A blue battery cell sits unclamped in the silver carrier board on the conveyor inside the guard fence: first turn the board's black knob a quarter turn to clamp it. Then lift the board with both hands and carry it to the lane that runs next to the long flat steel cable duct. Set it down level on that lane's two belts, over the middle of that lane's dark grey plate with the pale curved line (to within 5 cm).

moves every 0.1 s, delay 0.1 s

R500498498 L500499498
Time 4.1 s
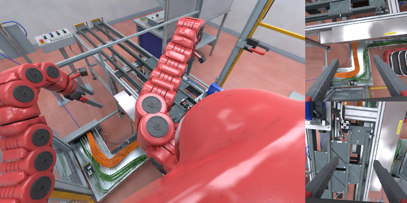C552 R541633395500600500424500436080e520568351 L434625348530590532563506423080e420583282 E460552

E494490
E479465
E460434
E446412
E446411
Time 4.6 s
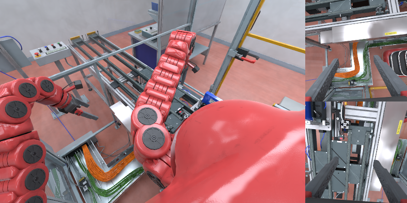C544 R526636396500600500430500429080e509571351 L423628340527590534570506429080e416586273 E455543

E459433
hold
hold
hold
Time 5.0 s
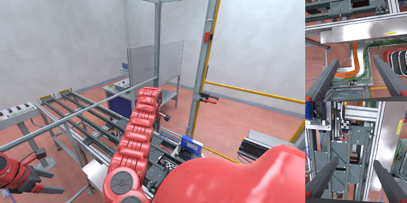C528 R498642397500600500442500418080e489577349 L406634324521590538581506441080e410592257 E445528

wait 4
R500499499
R500498500
R501497503501499500500
R501495506501497501500
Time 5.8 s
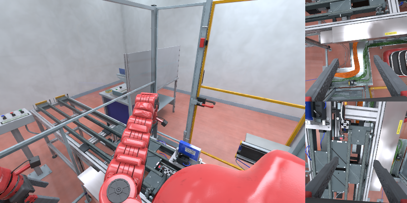C527 R497642397500600500443500418080e489577349 L406634323520590538581506442080e409592256 E445527

R502494510502496501500
R503493513502496502500e507497512 Le497500501
R503492516502495501500e508497514 Le498500501
R505490518502494502500e511496516
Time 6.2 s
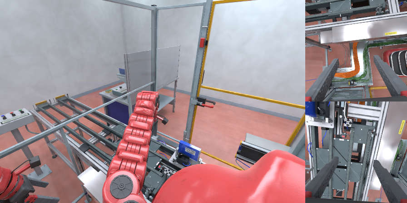C527 R498640401499600501447500415080e491576352 L406634323521590538581506442080e409592256 E445527

R506489521503492502500e512494517
R509487522503492502500e515494517
R510487523503491501500e517492518 Le498498500
R513487523504490501500e518493518
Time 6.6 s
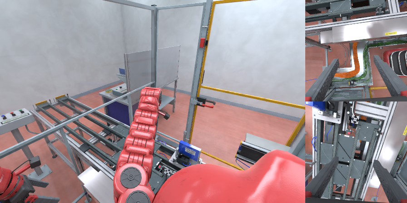C527 R500638408497600504454502411080e496574358 L406635323520590538581506442080e410593256 E445527

R515485523504489501500e521492518 Le498502502
R518485522504489501500e524492516
R520486520503489501500e526493515
R522486518503489500500e529492515
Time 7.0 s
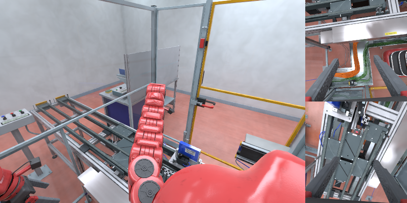C527 R505633417496600507466505406080e504571364 L406635323520590538581506442080e410593256 E445527

R524488515503488499500e529492513
R526490511503488499500e529493510
R528491508502488499500e531493507
R528493505502489499500e534495507
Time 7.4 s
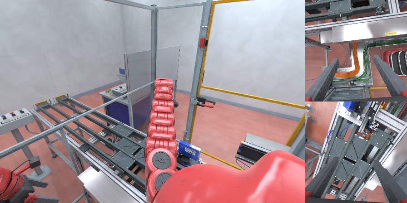C527 R513629422496600509480508402080e514568368 L405634323520590538581506442080e409593256 E445527

R529495502501489498500e533495504
R529497498501489498500e532496502
R528499494500489498500e530495499
R527500491499489498500e528496496
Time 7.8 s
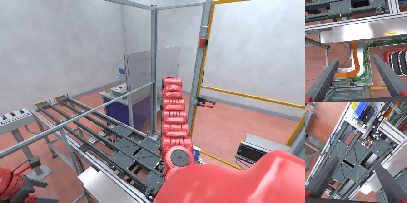C527 R523628424498600510493509401080e525568368 L405634323520590538581506442080e409593256 E445527

R526502489499490498500e527495495
R524503487498491499500e524498494
R523504486498492499500e522499494
R520504486498492499500e519499493
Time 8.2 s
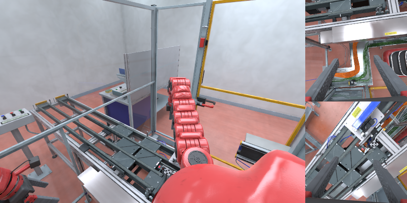C527 R531629421499600507505508400080e534568366 L405634323521590538581506442080e409593256 E445527

R517505486498493499500e516499494
R515505486498494499500e515499492
R513504487498495499500e512499493
R511504488498496499500e508499496
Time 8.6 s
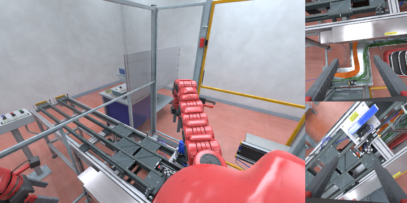C527 R537631417500600505514505401080e540568364 L405634323521590538581506442080e409593256 E445527

R508503490e505500498
R506501492499498500500e505500497
R503500495
hold
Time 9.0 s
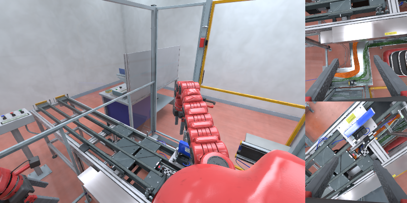C527 R540633414501600503517503402080e542569362 L405634323521590538581506442080e409593256 E445527

hold
hold
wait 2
R500497496
hold
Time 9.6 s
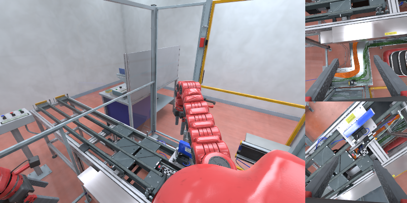C527 R540632414500600503517503402080e542569362 L405634323521590538581506442080e409593256 E445527

R500497496
hold
hold
L501499498500500500476
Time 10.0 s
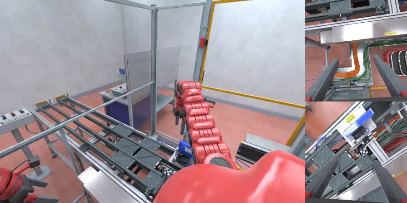C527 R540632413500600503517503402080e542569362 L405634323520590538581506442080e409593256 E445527

hold
hold
hold
hold
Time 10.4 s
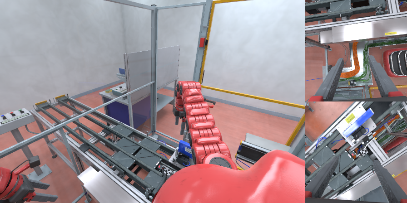C527 R540632413500600503517503402080e542569362 L405634323521590538581506442056e409592256 E445527

L501498501502502501500
L502498506504505503500
L503497513507510505500
L504496519509514508500
